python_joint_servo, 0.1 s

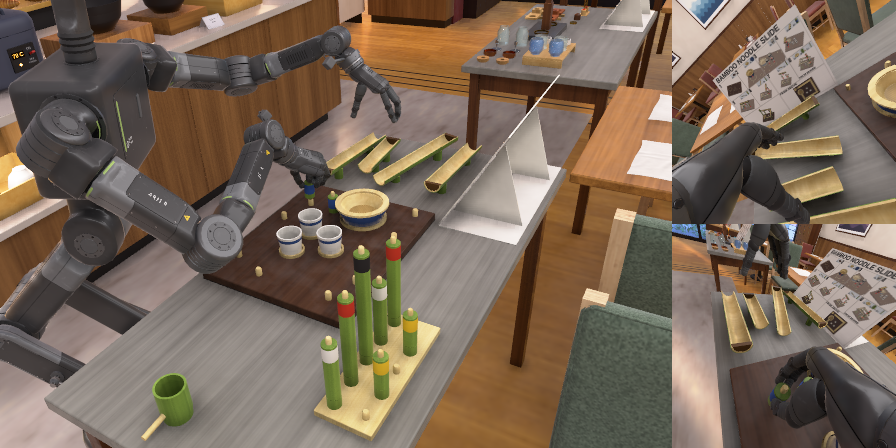R joints 50 4 -65 99 22 -76 65, 435 154 86, -9 33 -94, 96 27 0, 19, tips 16 29 124, 24 62 125, 6 64 125, -10 43 56, -22 42 51. L joints 60 47 -35 77 64 -74 -7, 610 354 174, 0 0 -100, -93 36 0, 96, tips 15 12 123, 21 -106 124, 4 -106 125, -13 -107 122, -28 -104 102. Torso joints 256. Base. Camera 566 -1156 801, -5 84 -54, 100 1 -6
right.servo_j([0.870, 0.075, -1.142, 1.728, 0.389, -1.332, 1.142])
right.gripper.move(0.019)
right.move_thumb(0.016, 0.029, 0.124)
right.move_index(0.024, 0.062, 0.125)
right.move_middle(0.006, 0.064, 0.125)
right.move_ring(-0.010, 0.043, 0.056)
right.move_little(-0.022, 0.042, 0.051)
left.servo_j([1.044, 0.815, -0.606, 1.347, 1.117, -1.285, -0.124])
left.gripper.move(0.096)
left.move_thumb(0.015, 0.012, 0.123)
left.move_index(0.021, -0.106, 0.124)
left.move_middle(0.004, -0.106, 0.125)
left.move_ring(-0.013, -0.107, 0.122)
left.move_little(-0.028, -0.104, 0.102)
torso.move(0.256)
base.move(0.000, 0.000, 0.000)

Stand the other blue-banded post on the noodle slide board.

right.servo_j([0.870, 0.075, -1.145, 1.733, 0.381, -1.334, 1.143])
right.gripper.move(0.005)
right.move_thumb(0.017, 0.039, 0.121)
right.move_index(0.023, 0.058, 0.124)
right.move_middle(0.006, 0.058, 0.123)
